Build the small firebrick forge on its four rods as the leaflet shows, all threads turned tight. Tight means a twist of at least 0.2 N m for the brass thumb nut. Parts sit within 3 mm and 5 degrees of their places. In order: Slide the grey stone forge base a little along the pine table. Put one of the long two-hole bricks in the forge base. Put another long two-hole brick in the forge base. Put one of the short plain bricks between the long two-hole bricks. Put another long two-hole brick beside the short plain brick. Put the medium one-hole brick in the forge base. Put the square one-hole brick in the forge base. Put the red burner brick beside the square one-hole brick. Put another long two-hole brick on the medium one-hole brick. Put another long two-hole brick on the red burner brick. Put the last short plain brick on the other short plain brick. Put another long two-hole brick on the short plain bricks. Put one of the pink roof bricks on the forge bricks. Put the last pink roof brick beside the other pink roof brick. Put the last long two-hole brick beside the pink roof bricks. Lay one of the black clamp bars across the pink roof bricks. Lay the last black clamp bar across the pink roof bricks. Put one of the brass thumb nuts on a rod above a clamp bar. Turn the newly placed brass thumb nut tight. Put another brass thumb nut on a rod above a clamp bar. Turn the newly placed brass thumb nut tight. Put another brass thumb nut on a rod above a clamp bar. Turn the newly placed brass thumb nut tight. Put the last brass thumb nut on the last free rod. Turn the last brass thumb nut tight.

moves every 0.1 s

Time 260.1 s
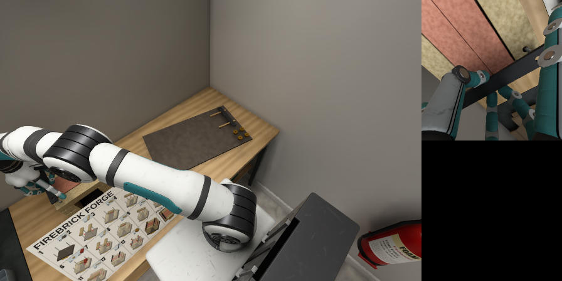C552 R336673331501600500429501430022t500481646i605466636m510516646r489515646l394465635e432581307

hold
hold
hold
hold
hold
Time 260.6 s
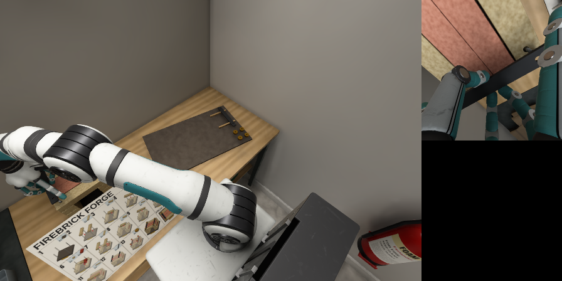C552 R336673331500600500429501430022t500481646i605466636m510516646r489515646l394465635e432581307

R503498501
hold
hold
hold
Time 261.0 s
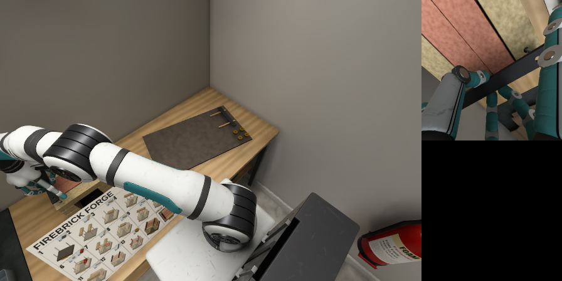C552 R336673331500600500429501430022t500481646i605466636m510516646r489515646l394465635e432581307

R502504500
R503510499500499500500
R503511499
R501507500500499501500
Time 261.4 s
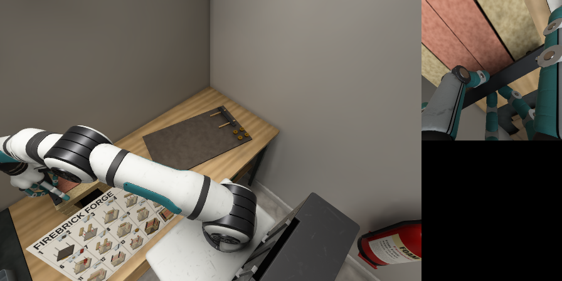C552 R337677331501600500429501429022t500481646i605466636m510516646r489515646l394465635e431582307

R501503500
R502500500
hold
R502498500
R502499500
R502503500
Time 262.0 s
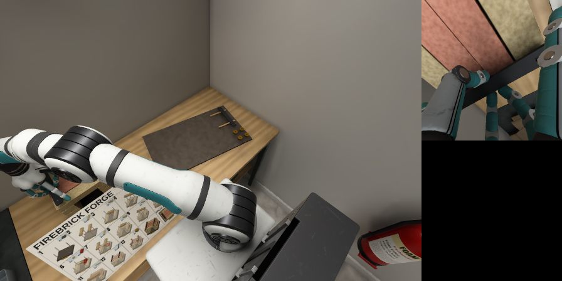C552 R337678331500600500430500429022t500481646i605466636m510516646r489515646l394465635e431583307

R502506500
R502504500
hold
hold
hold
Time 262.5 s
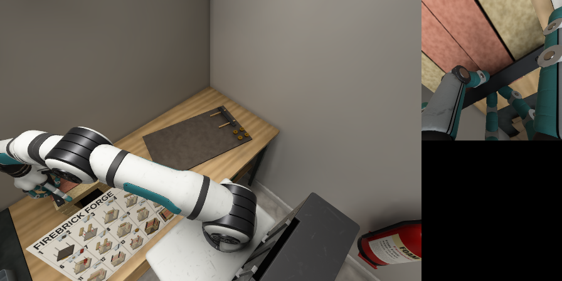C552 R337680331500600500430500429022t500481646i605466636m510516646r489515646l394465635e431583307

hold
R501499500t500507496m497494497r503494497
Rt500500499i501500500m500499500r500499500l499500500
Rt500499500m500501500r500501500
R502498500m501501500r499501500
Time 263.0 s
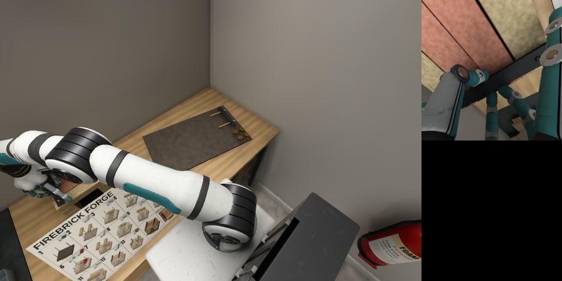C552 R337680331500600500430500429024t500479647i605466636m510516647r489516646l394466635e431584307

Rt500500499i500500501m501501500l500500501
Rt500499500m501501500r499501500l502500502
Rt500496500i500499500m503504500r498503500l500499500
Ri503499497m503503500r498503500l497499497
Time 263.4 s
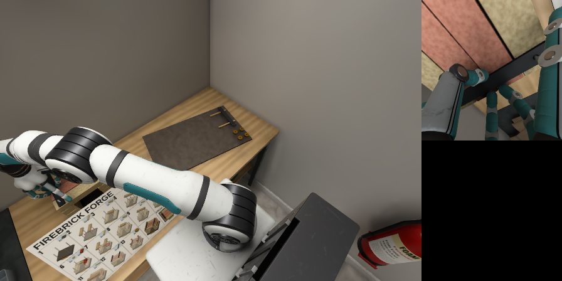C552 R337680331500600500430500429027t500478646i605466636m511518646r488517646l394465636e431584307

Ri505498496m503503500r498503500l494498495
Rm502501500l496499496
hold
Ri504499497m501500500l496499496
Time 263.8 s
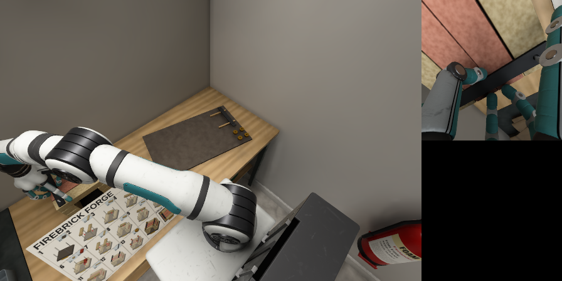C552 R337680331500600500430500429033t500475646i608465634m514520646r486520646l392465634e431584307

Ri504499496l497499498
Ri504499496
Rl496499496
R503491501l496499496
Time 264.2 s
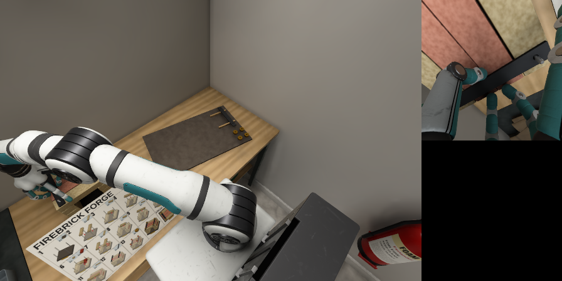C552 R337680331500600500430500429033t500475646i612464630m514520647r486520646l390464632e431584307

R505476502l497499497
R514468509500501500500
R528469519
R539480528500502500500
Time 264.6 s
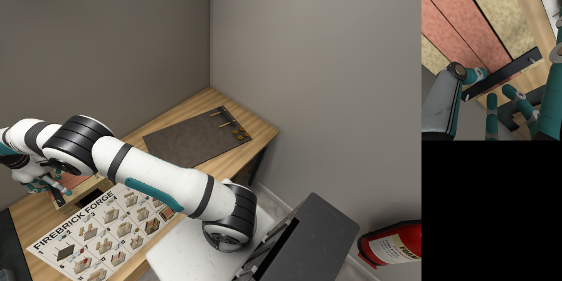C552 R340671334500600500429500429033t500475646i612463629m514520647r486520646l388463629e436574309

R544494531
R546505532500502500500
R546508533500502499500
R547508533500502499500
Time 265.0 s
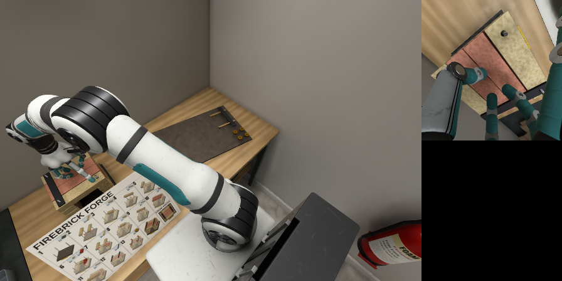C552 R361670349500600500427500432033t500475646i612463629m514520647r486520646l388463629e446562314

R547508533500502500500
R546508533500502500500
R546508533500502500500
R546508533500502500500
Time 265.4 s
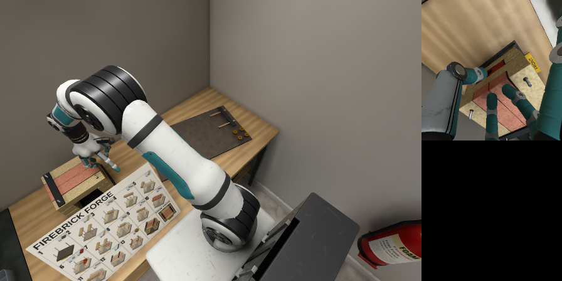C552 R378674361500600500425500434033t500475646i612463629m514520647r486520646l388463629e454555320

R546508533
R546508533500502499500
R546508533
R546508533501502500500
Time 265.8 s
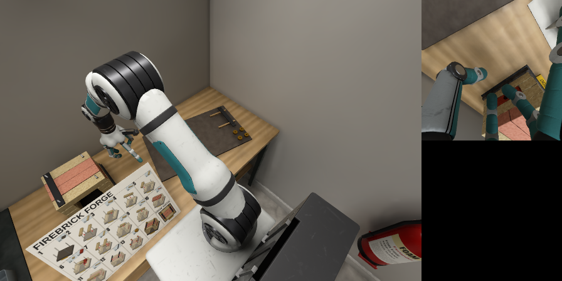C552 R399678377500600500423500436033t500475646i612463629m514520647r486520646l388463629e462553326

R547508533501502500500
R547508533500502500500
R546508533500502499500
R545508534500502499500
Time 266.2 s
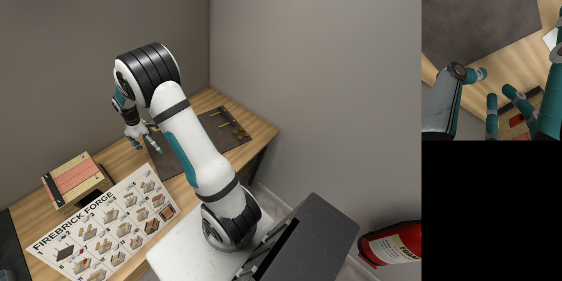C552 R416682389499600500422499438033t500475646i612463629m514520647r486520646l388463629e470552334

R546508533501502500500
R546509533501502500500
R546509532500502500500
R546509533500502500500
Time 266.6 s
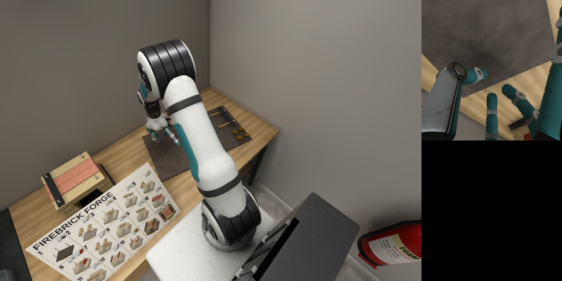C552 R438686405500600500420499440033t500475646i612463629m514520647r486520646l388463629e477554341

R546508533501502500500
R546508533501502499500
R546508532500502499500
R545508532500502500500
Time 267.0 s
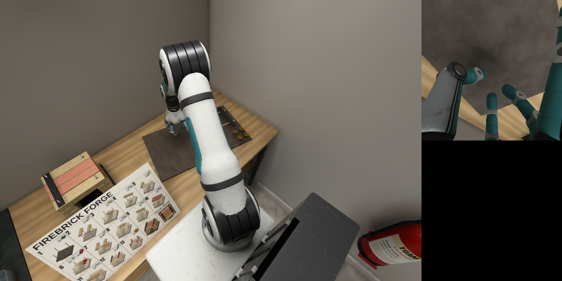C552 R457690419500600500418500443033t500475646i612463629m514520647r486520646l388463629e485559350

R545508533501502500500
R545508532501502500500
R545509532500502500500
R545509532500502499500
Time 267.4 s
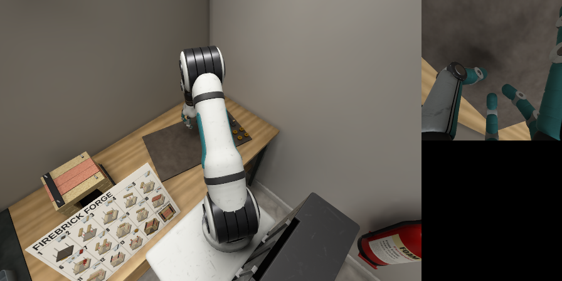C552 R476694434499600500416499445033t500475646i612463629m514520647r486520646l388463629e494566358

R546508533501502499500
R545508532501502500500
R545508532501502500500
R545508532501502500500
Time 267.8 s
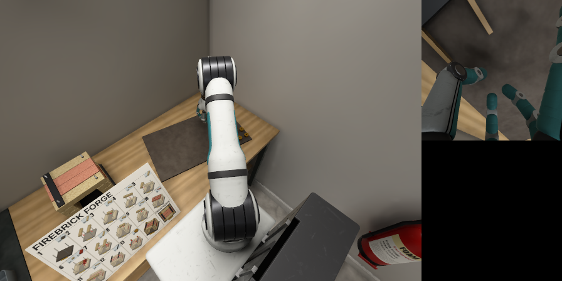C552 R496698448500600500415499447033t500475646i612463629m514520647r486520646l388463629e503576365

R545508532501502500500
R545508532500502499500
R545508532500502499500
R538510527501502500500
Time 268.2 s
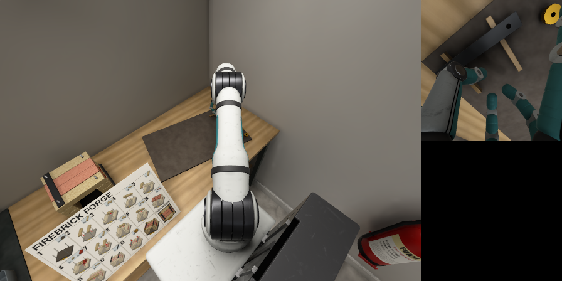C552 R515702462500600499413500450033t500475646i612463629m514520647r486520646l388463629e512592372

R528512519501502500500
R516509511
R506504504
hold
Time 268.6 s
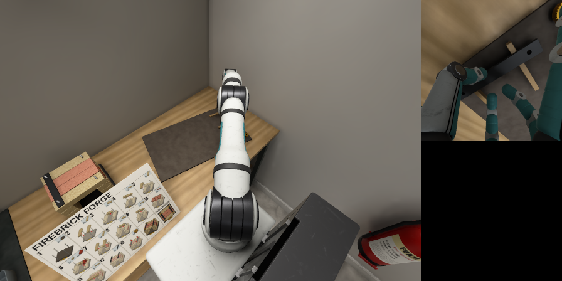C552 R523706468500600500413500451033t500475646i612463629m514520647r486520646l388463629e516605374

hold
hold
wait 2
R499499498
R499498497
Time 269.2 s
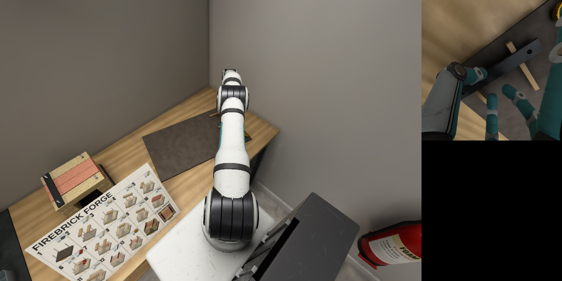C552 R523707468500600500413500451033t500475646i612463629m514520647r486520646l388463629e516604374

R499498498
hold
hold
R500508498
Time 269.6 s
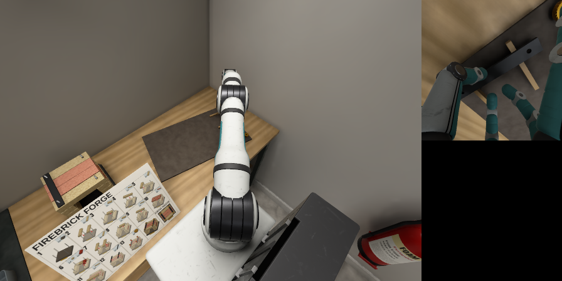C552 R523707468500600500413500451033t500475646i612463629m514520647r486520646l388463629e516604374

R500517498
R499521498
R499517498
R500509498
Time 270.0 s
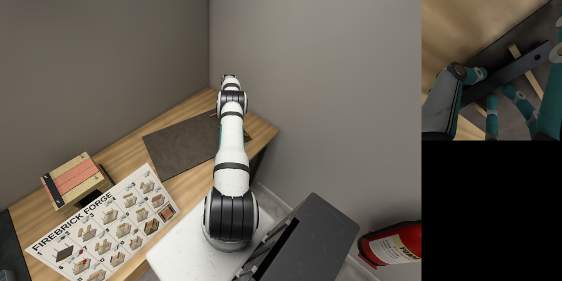C552 R522715467500600500413500451033t500475646i612463629m514520647r486520646l388463629e516610374

hold
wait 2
Rt500501500m499499500r500499500
Rt500505500m497496500r502496500
Rr504494500
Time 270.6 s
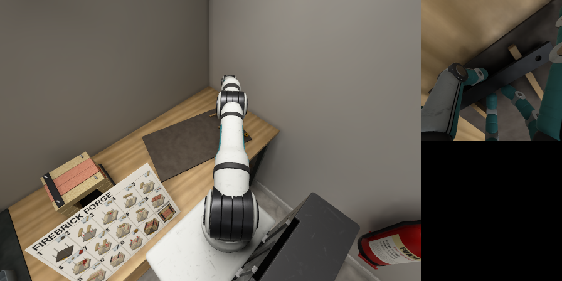C552 R523715467500600500413500451029t500478647i612463629m513518647r487518646l388463629e516610375

Rt500505500m497496500r502497500
Rm497496500
Rt500503499m499498499r501498499
Rt500508495i497501503m496494496r504494496l503501503
Rt500513493i494502505m494491494r507490494l506502505
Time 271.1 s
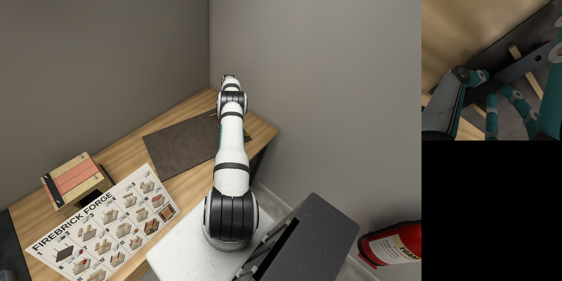C552 R523715467500600500413500451023t500480646i611464630m511516646r488516646l389464630e516610375

Rt500514492i494502505m493490493r508489493
Ri494502505m494490494r507490494l506502505
Ri494502505r506490495l506502505
Ri494502505m495490495r505490495l506502505
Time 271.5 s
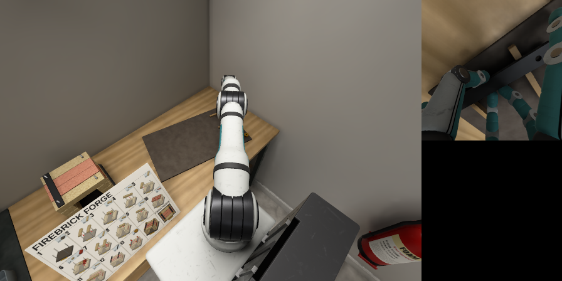C552 R523715467500600500413500451022t500481646i604466637m510516646r490516646l396466636e516610374

Ri494502504l506502504
Ri494502504l506502504
Ri494502504l506502504
Ri503499498l497499498
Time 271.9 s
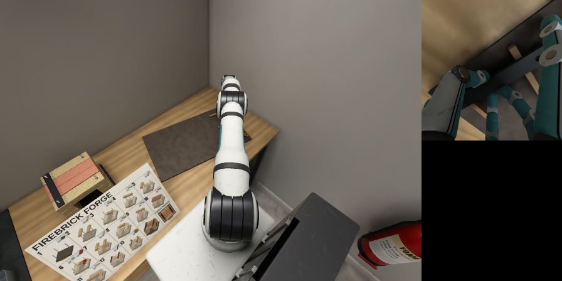C552 R523715467500600500413500451022t500481646i597468641m510516646r490516646l403468641e516610374

Ri503499497l497499497
Ri503499498l497499498
Ri503499497l497499497
Ri505498496l495498496
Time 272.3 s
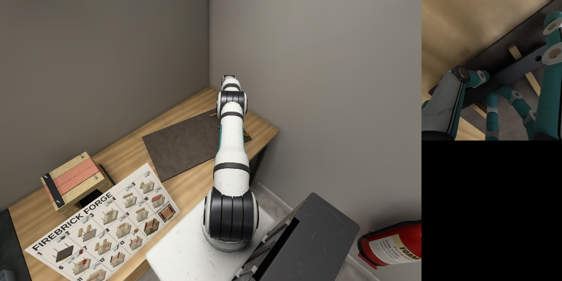C552 R523715467500600500413500451022t500481646i601467638m510516646r490516646l399467638e516610374

Ri504499497
Ri505498496l495498496
hold
hold
hold
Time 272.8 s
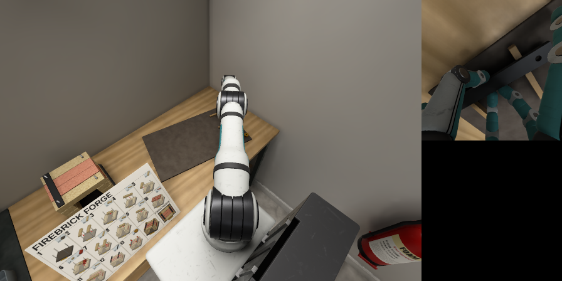C552 R523715467500600500413500451022t500481646i607465634m510516646r490516646l393465634e516610374

R492489493
R483480487
R470477479501499500500
R461483471500498500500
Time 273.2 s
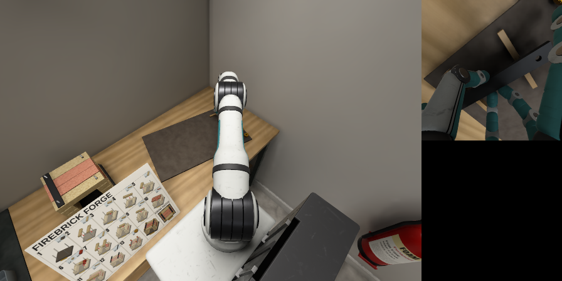C552 R516710463500600500413500451022t500481646i607465633m510516646r490516646l393465633e512597373

R456485468500497500500
R456486468500497500500
R456487468
R456487467499498500500
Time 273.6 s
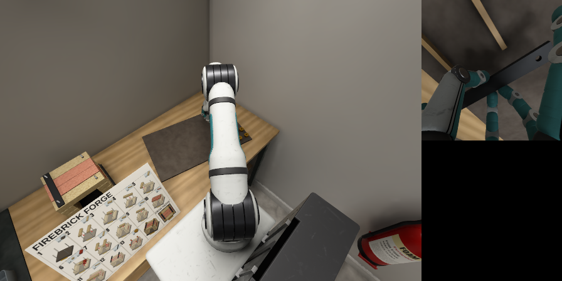C552 R497704450500600501415501448022t500481646i607465633m510516646r490516646l393465633e503581367

R456487468499498500500
R456486468500498500500
R456487468500498501500
R456487468500497501500
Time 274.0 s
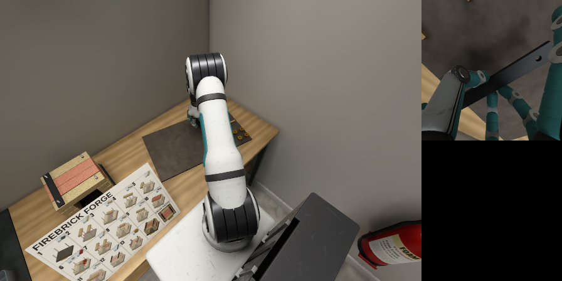C552 R480700438500600501416501446022t500481646i607465633m510516646r490516646l393465633e494570360

R456487468499497500500
R456486468499498500500
R456487468500498500500
R456487469500498500500
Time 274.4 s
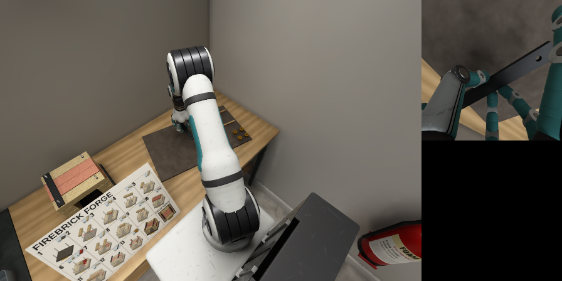C552 R461695425500600500418500443022t500481646i607465633m510516646r490516646l393465633e485562353

R456487469500498500500
R456487468499498501500
R456487468499498501500
R457487469500498500500
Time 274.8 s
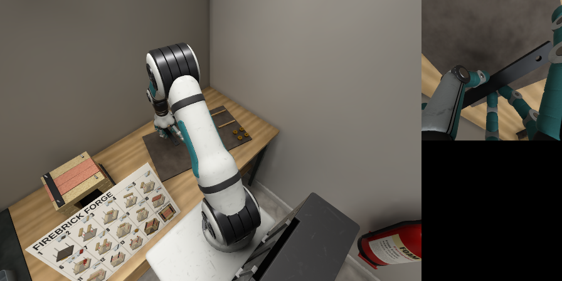C552 R440690410500600500420500440022t500481646i607465633m510516646r490516646l393465633e477558345

R457487469500497500500
R456487468
R456487469500498501500
R457487469500498501500
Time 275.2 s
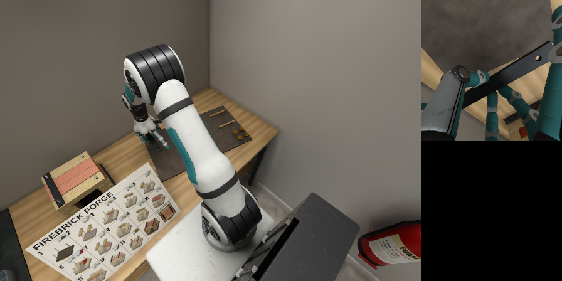C552 R421685397500600501422501438022t500481646i607465633m510516646r490516646l393465633e469555337

R457487469499497500500
R457487469
R457488469500498501500
R457488469500498501500
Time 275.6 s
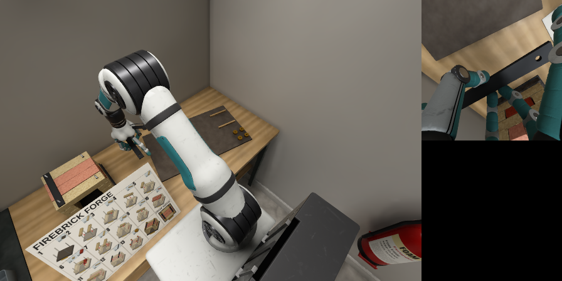C552 R402680384500600501424501435022t500481646i607465633m510516646r490516646l393465633e462555330

R457487469500498501500
R457487469499498500500
R457487469499497500500
R457487470500497501500
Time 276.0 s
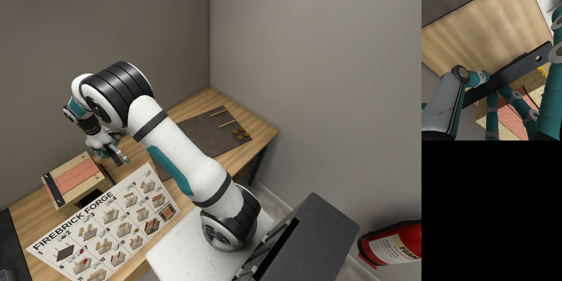C552 R382675370501600500426501432022t500481646i607465633m510516646r490516646l393465633e455557323

R458487470500498501500
R460488471500498501500
R469496477
R479503484500499500500
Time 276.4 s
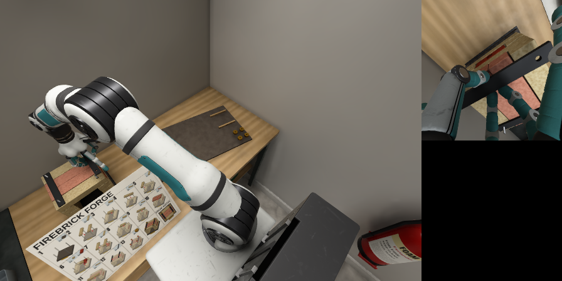C552 R365671359500600501428500430022t500481646i607465633m510516646r490516646l393465633e447562318

R491504493
R498500498
hold
hold
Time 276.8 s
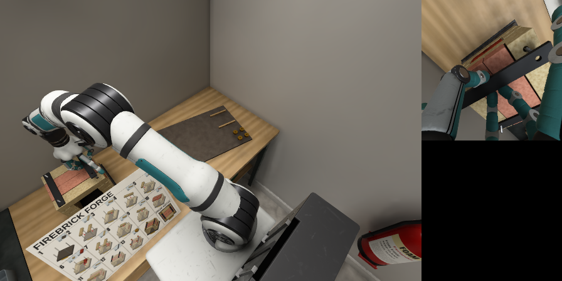C552 R363673357501600500429501430022t500481646i607465633m510516646r490516646l393465633e445564318

hold
hold
R502498501
R503498502
hold
